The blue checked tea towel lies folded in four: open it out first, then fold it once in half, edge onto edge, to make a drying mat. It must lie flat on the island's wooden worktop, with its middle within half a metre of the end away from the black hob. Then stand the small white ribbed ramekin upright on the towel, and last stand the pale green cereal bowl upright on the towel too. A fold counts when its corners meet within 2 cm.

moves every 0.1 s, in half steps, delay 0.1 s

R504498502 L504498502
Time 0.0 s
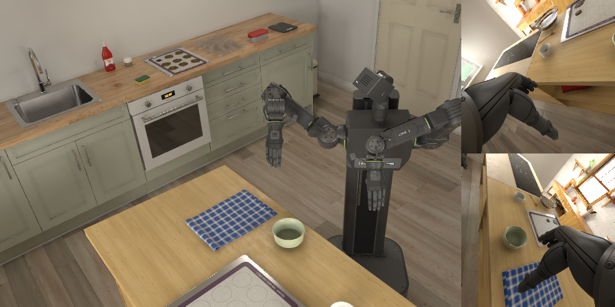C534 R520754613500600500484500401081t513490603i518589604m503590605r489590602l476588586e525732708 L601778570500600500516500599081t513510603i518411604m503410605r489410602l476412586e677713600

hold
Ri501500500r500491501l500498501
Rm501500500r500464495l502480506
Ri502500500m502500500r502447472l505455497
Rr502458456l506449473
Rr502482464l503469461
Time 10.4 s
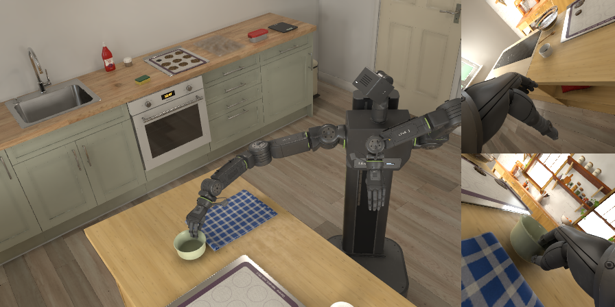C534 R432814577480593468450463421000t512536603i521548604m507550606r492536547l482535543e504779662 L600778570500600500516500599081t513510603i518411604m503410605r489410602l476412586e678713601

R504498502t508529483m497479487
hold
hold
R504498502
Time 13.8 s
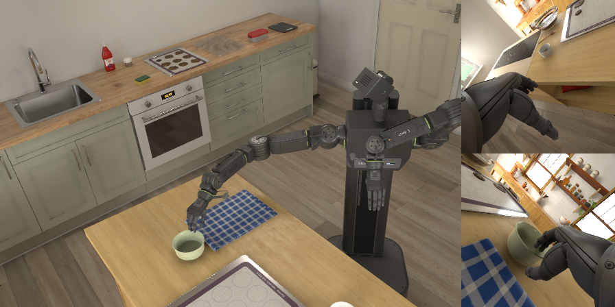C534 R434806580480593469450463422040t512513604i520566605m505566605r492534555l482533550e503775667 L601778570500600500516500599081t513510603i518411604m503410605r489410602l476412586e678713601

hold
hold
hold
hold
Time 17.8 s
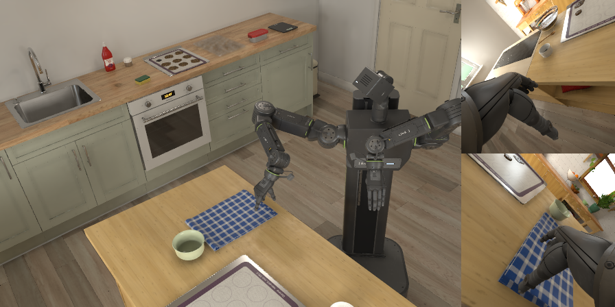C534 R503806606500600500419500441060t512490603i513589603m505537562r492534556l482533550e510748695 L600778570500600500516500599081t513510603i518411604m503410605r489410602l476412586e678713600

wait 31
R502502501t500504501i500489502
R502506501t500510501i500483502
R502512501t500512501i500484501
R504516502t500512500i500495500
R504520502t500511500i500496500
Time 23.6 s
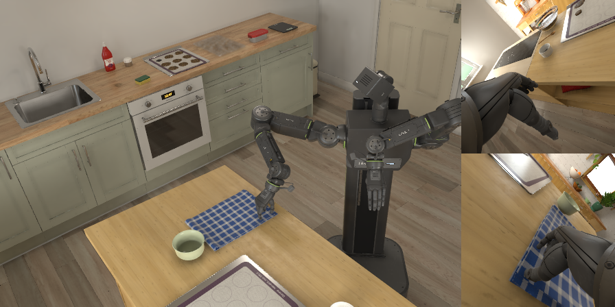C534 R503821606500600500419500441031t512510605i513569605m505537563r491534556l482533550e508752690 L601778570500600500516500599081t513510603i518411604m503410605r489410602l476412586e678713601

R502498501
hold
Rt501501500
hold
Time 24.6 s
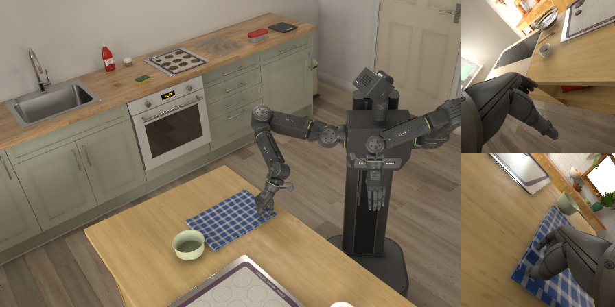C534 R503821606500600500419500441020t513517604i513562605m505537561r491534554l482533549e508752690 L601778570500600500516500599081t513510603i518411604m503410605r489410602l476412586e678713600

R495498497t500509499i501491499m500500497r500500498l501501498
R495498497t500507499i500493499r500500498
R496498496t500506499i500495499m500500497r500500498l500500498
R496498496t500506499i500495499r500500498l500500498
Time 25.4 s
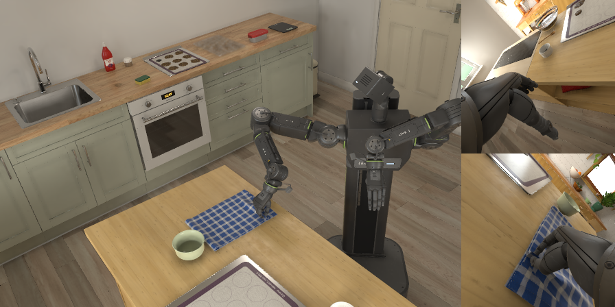C534 R501821604500600500419500441000t514533602i514546603m505537554r491534549l482534544e507753689 L600778570500600500516500599081t513510603i518411604m503410605r489410602l476412586e678713600

Rr500501499l500501499
Rt500504499i500496499r500501499
hold
Rt500507498i501494498r500501499
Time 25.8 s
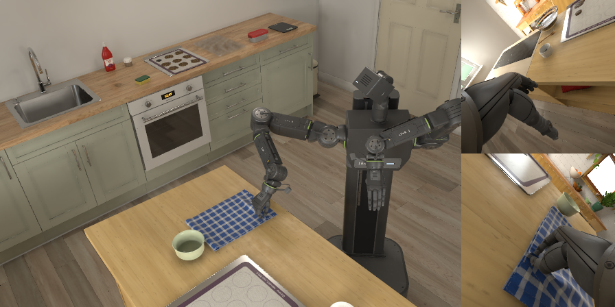C534 R500821603500600500419500441000t513533603i514546603m505538553r492536547l482535543e507753689 L600778570500600500516500599081t513510603i518411604m503410605r489410602l476412586e678713600

Ri501493498
Rt500508497
Ri501492497
Rt501509497
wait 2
R504488502
R504476502
R502460501
R502450501
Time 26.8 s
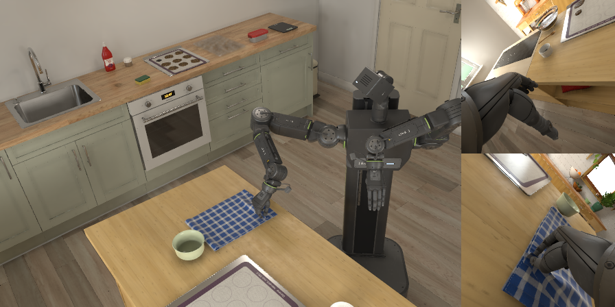C534 R500819603500600500419500441000t513533603i514545604m505538553r492536547l482535543e507753689 L600778570500600500516500599081t513510603i518411604m503410605r489410602l476412586e678713601

R502444501
R504444502
R504452502
R504462502
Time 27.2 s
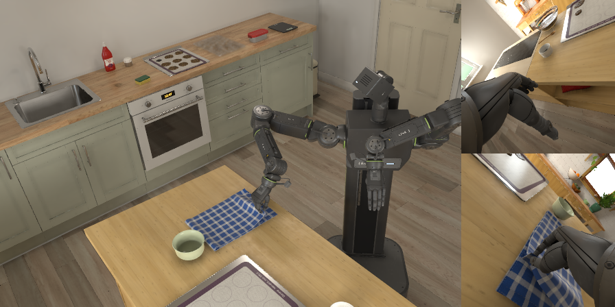C534 R500812603500600500419500441000t513533603i514545604m505538553r492536547l482535543e508751691 L600778570500600500516500599081t513510603i518411604m503410605r489410602l476412586e678713600

R501474503
R501486503
hold
hold
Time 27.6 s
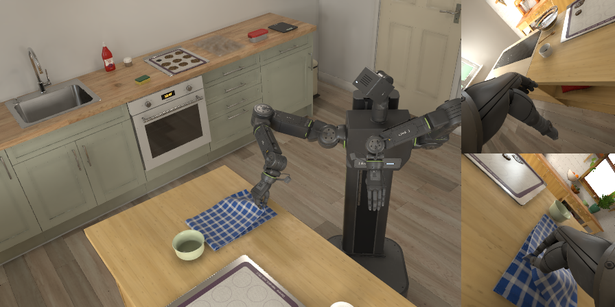C534 R500807603500600500419500441000t513533603i514545604m505538553r492536547l482535543e509750692 L600778570500600500516500599081t513510603i518411604m503410605r489410602l476412586e678713600

hold
R504476502496500500500
R505452503488498501500
R507424504482498500500
R510404507478496500500
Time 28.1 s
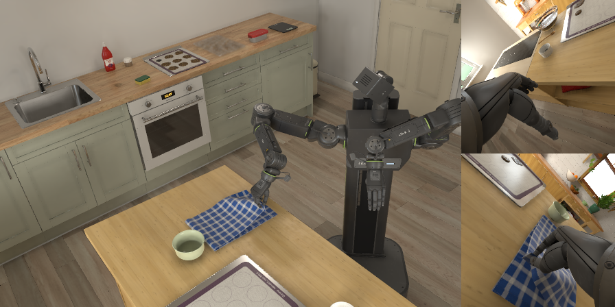C534 R500804603500600498419499441000t513533603i514545604m505538553r492536547l482535543e510749693 L600778569500600500516500599081t513510603i518411604m503410605r489410602l476412586e678713600

R510384507473496500500
R510368507468494502500
R510358507466494501500
R512354508463494502500
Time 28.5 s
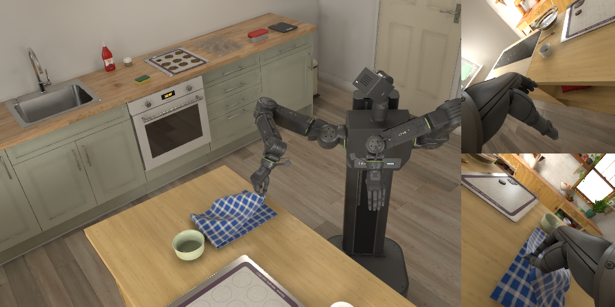C534 R501788604500599484420491440000t513533603i514545604m505538553r492536547l482535543e514745701 L601778570500600500516500599081t513510603i518411604m503410605r489410602l476412586e678713600

R513354509462492501500
R518354509462492501500
R521354508460490500500
R526354506459488502500
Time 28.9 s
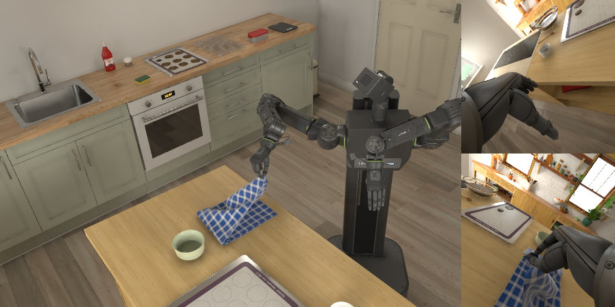C534 R503765604500594465423478440000t513533603i514546604m505538553r492536547l482535543e518745708 L600778570500600500516500599081t513510603i518411604m503410605r489410602l476412586e678713600

R530356506456486503500
R535356506456486503500
R537358507454486502500
R539358506454484502500
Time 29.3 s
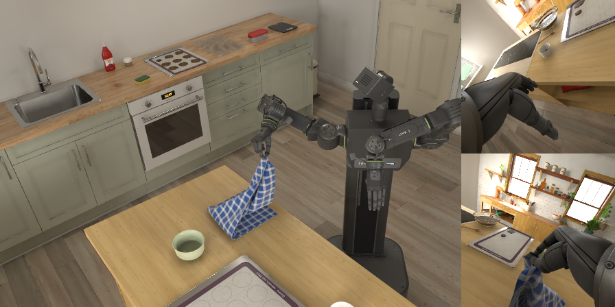C534 R507742604502584445427464442000t513533603i514546604m505538553r492536547l482535543e519747710 L600778570500600500516500599081t513510603i518411604m503410605r489410602l476412586e677713600

R538358505453484503500
R538360504453484503500
R538360504453484503500
R540362505454484502500
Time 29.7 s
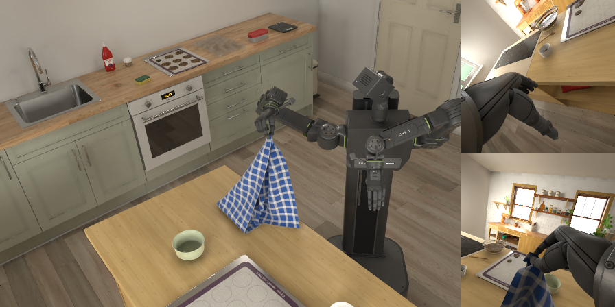C534 R512720604507568427432449447000t513533603i514546604m505538553r492536547l482535543e517748708 L600778570500600500516500599081t513510603i518411604m503410605r489410602l476412586e677713600

R543364504454482502500
R546370506457482501500
R552378504460482500500
R558384505462480499500
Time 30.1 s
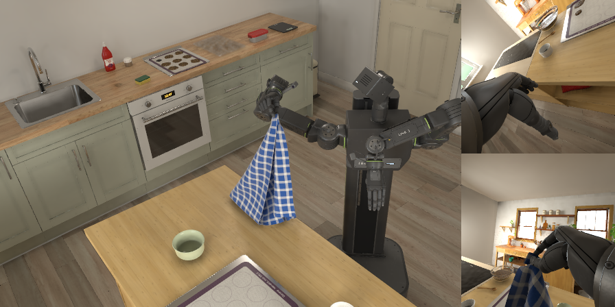C534 R519698604513549414438437454000t513533603i514546604m505538553r492536547l482535543e515746703 L600778570500600500516500599081t513510603i518411604m503410605r489410602l476412586e678713600

R564392506467478499500
R571398506470478498500
R573404506472478497500
R576406505473476495500
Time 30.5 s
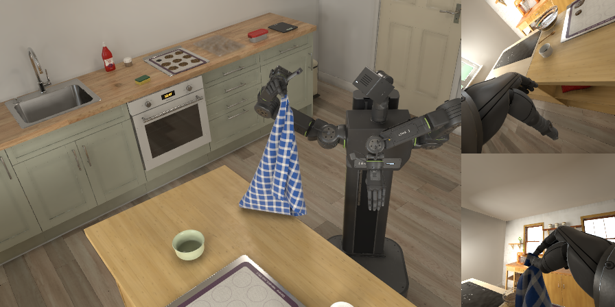C534 R528680604523533408442429460000t513533603i514546604m505538553r492536547l482535543e516740701 L600778570500600500516500599081t513510603i518411604m503410605r489410602l476412586e677713600

R578406506475476496500
R578408506475476496500
R577410507474478498500
R575412507474478498500
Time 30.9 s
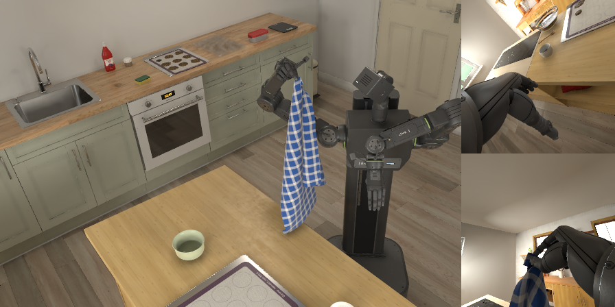C534 R540665605535520409445425462000t513533603i514546604m505538553r492536547l482535543e520731699 L600778570500600500516500599081t513510603i518411604m503410605r489410602l476412586e677713600

R568418507477480497500
R558430505481482497500
R546442506483486498500
R536456505487488498500
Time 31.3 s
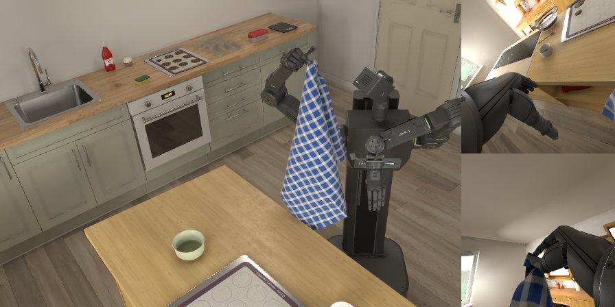C534 R551652606545509411448422466000t514533603i514546604m505538553r492536547l482535543e524724697 L601778570500600500516500599081t513510603i518411604m503410605r489410602l476412586e677713600

R525472504
hold
hold
hold
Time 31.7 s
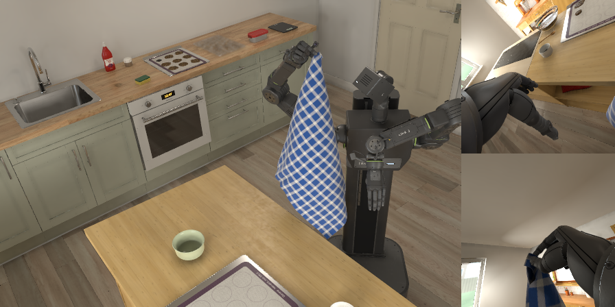C534 R555646606549504413449420467000t514533603i514546604m505538553r492536547l482535543e526721696 L600778570500600500516500599081t513510603i518411604m503410605r489410602l476412586e677713600

hold
hold
hold
hold
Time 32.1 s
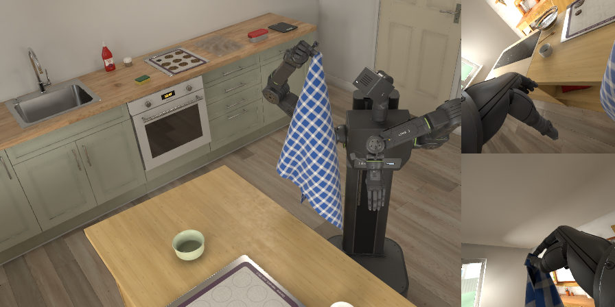C534 R555646606549504413449420467000t514533603i514546604m505538553r492536547l482535543e526721695 L600778570500600500516500599081t513510603i518411604m503410605r489410602l476412586e677713600

R504498504
hold
hold
hold
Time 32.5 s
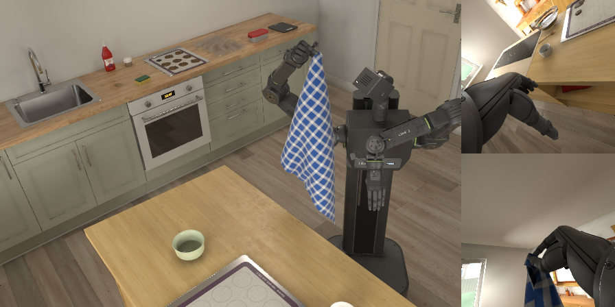C534 R555646606549504413449420468000t514533603i514546604m505538553r492536547l482535543e526721696 L600778570500600500516500599081t513510603i518411604m503410605r489410602l476412586e677713600

hold
hold
hold
Li499500500m500510501r500506501l500501500
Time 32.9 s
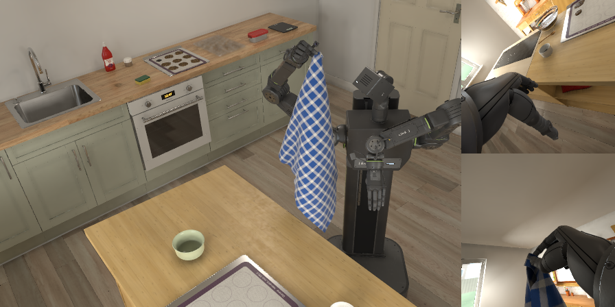C534 R555646606549504413449420468000t514533603i514546604m505538553r492536547l482535543e526721696 L600778570500600500516500599081t513510603i518411604m503410605r489410602l476412586e677713600

Li497500500m500537490r500528499l501515506
Li496500500m501549469r501552479l504541500
Li496500500m502536462r502547457l506552478
Lm501515472r500525460l504536462
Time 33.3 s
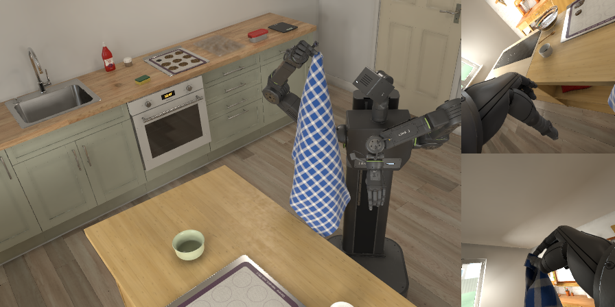C534 R555646606549504413449420468000t514533603i514546604m505538553r492536547l482535543e526721696 L600778570500600500516500599068t513510603i515411604m504448594r491442599l478432592e677713600

Lr501504476
Lm500502494l500500485
Lm500501496r500499497l501500496
Lr500500498
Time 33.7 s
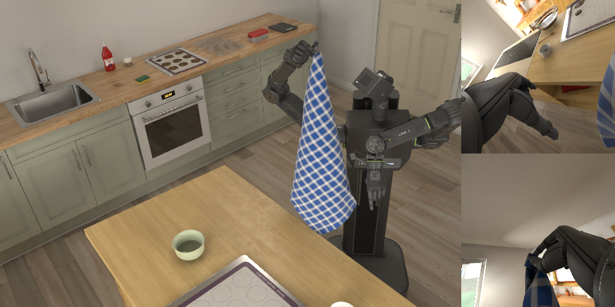C534 R555646606549504413449420468000t514533603i514546604m505538553r492536547l482535543e526721696 L600778570500600500516500599060t513511603i513412604m505463565r491466558l482468554e677713600

Ll501500498
hold
hold
Ll500500499
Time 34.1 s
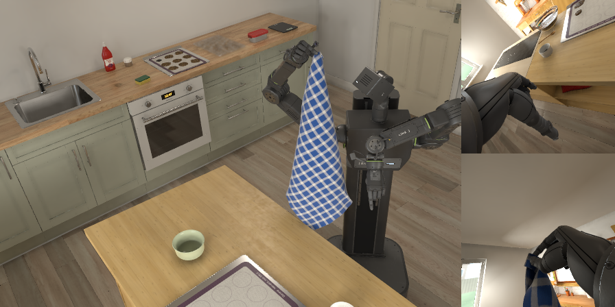C534 R555646606549504413449420468000t514533603i514546604m505538553r492536547l482535543e526721696 L600778570500600500516500599060t513511603i513412604m505464563r492466556l482468551e677713600

hold
hold
hold
hold
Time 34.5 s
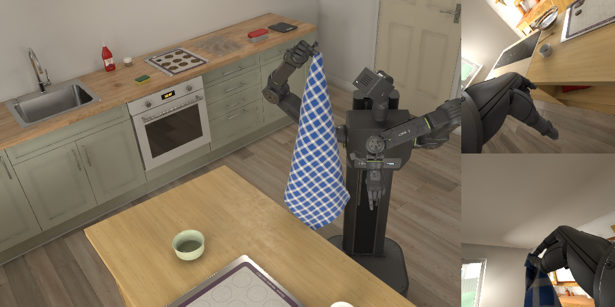C534 R555646606549504413449420468000t514533603i514546604m505538553r492536547l482535543e526721696 L600778570500600500516500599060t513511603i513412604m505464563r492466556l482468551e677713600

hold
hold
hold
hold
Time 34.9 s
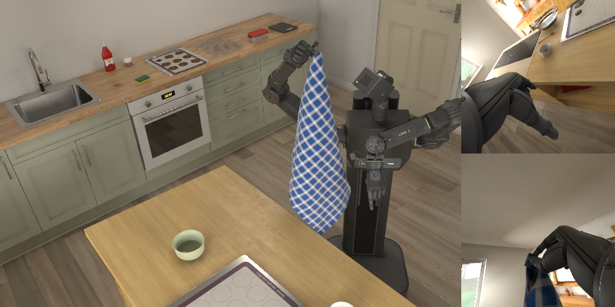C534 R555646606549504413449420468000t514533603i514546604m505538553r492536547l482535543e526721696 L600778570500600500516500599060t513511603i513412604m505464563r492466556l482468551e677713600

hold
hold
hold
hold
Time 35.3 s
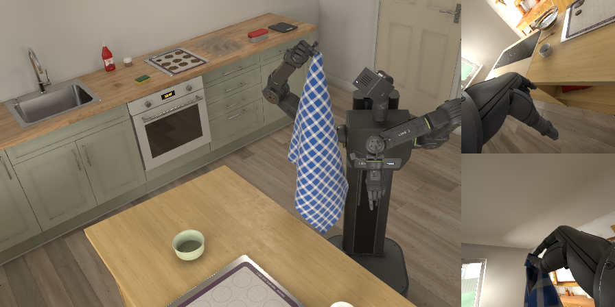C534 R555646606549504413449420468000t514533603i514546604m505538553r492536547l482535543e526721696 L600778570500600500516500599060t513511603i513412604m505464563r492466556l482468551e677713600

hold
hold
hold
hold
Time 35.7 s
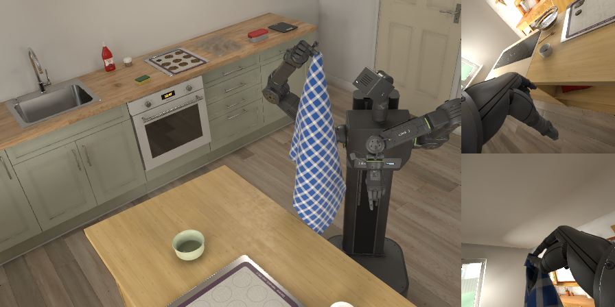C534 R555646606549504413449420468000t514533603i514546604m505538553r492536547l482535543e526721696 L600778570500600500516500599060t513511603i513412604m505464563r492466556l482468551e677713600

hold
hold
hold
hold
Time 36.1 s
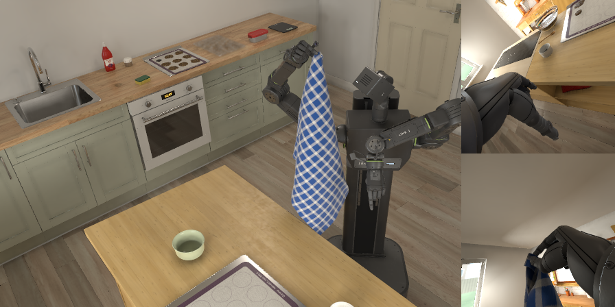C534 R555646606549504413449420468000t514533603i514546604m505538553r492536547l482535543e526721696 L600778570500600500516500599060t513511603i513412604m505464563r492466556l482468551e677713600

hold
hold
hold
hold
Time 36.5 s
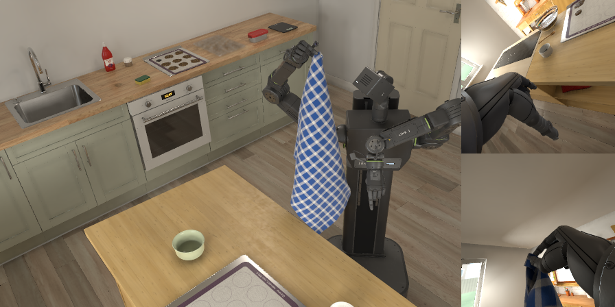C534 R555646606549504413449420468000t514533603i514546604m505538553r492536547l482535543e526721696 L600778570500600500516500599060t513511603i513412604m505464563r492466556l482468551e677713600

hold
hold
hold
hold
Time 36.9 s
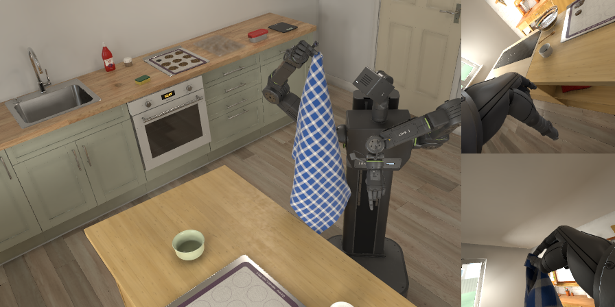C534 R555646606549504413449420468000t514533603i514546604m505538553r492536547l482535543e526721696 L600778570500600500516500599060t513511603i513412604m505464563r492466556l482468551e677713600

hold
hold
hold
hold
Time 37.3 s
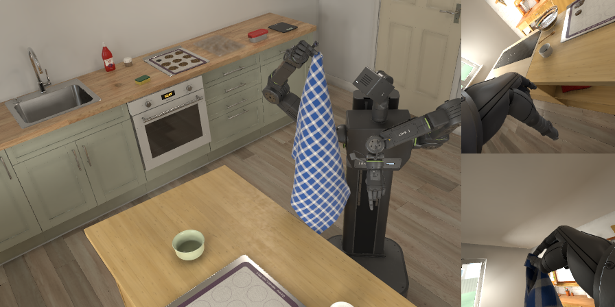C534 R555646606549504413449420468000t514533603i514546604m505538553r492536547l482535543e526721696 L600778570500600500516500599060t513511603i513412604m505464563r492466556l482468551e677713600

hold
hold
hold
hold
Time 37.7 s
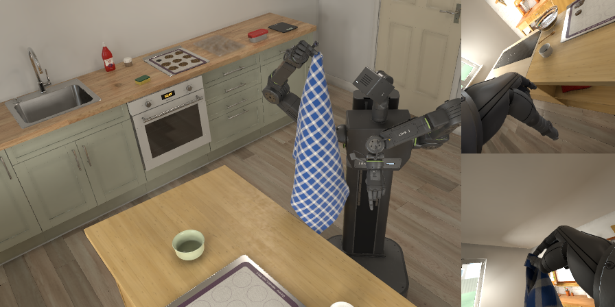C534 R555646606549504413449420468000t514533603i514546604m505538553r492536547l482535543e526721696 L600778570500600500516500599060t513511603i513412604m505464563r492466556l482468551e677713600

hold
hold
hold
hold
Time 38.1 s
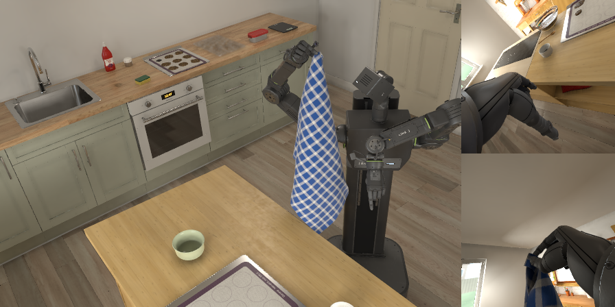C534 R555646606549504413449420468000t514533603i514546604m505538553r492536547l482535543e526721696 L600778570500600500516500599060t513511603i513412604m505464563r492466556l482468551e677713600

hold
L504510500502506505500t500496501i500504501
L507522495505510512500t500490501i500510501
L508538488510518521500t500488501i500512501
L510550485512524529500t500487500i500509499
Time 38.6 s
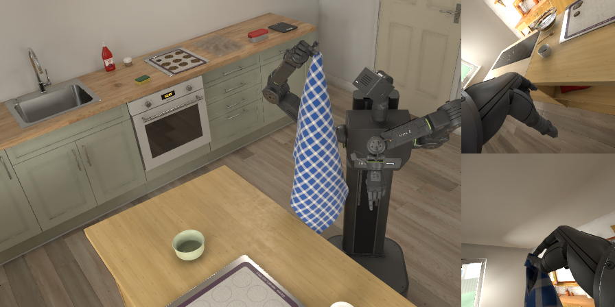C534 R555646606549504413449420468000t514533603i514546604m505538553r492536547l482535543e526721696 L601779569498600501518499598053t513506604i513418606m505464563r492466556l482468551e679713599

L511558483514528534500t500497500i500499499
L513566482516530535500t500489500i500508500m500500499r500500499l500500499
L513568482515532537500t500497500i500503500m501500500r500499500e573574454
L513570482517532538500t500492500i500509500m500500499r500500499e572582456
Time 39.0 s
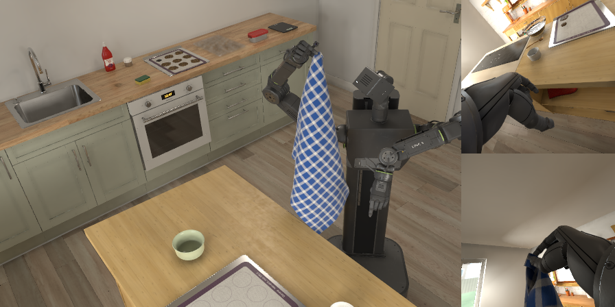C534 R556646606550504413449420467000t514533603i514546604m505538553r492536547l482535543e526721696 L601788567483598510532496595038t513495605i513426605m505464562r492466555l482468550e689722592

L512570481517532538500t501480497i502520497m500500498r500500498l500500498e567588460
L512570481517530538500t500501500i500499500m500499500r500500501l501500500e562594462
L510566485518526540500m500500501r500500501l500500501e556594468
L506562487520520541500
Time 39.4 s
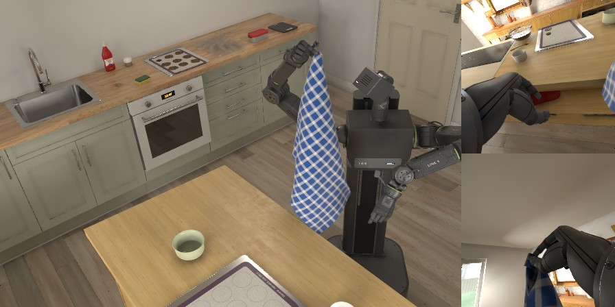C534 R555646606550504413449420467000t514533603i514546604m505538553r492536547l482535543e526721696 L602799564467592523549495587016t513481604i514441605m505464561r492466554l482467549e699735585

L503554495521510542500
L500548500523502543500
L498542504523496543500i500499500
L495540506525492544500
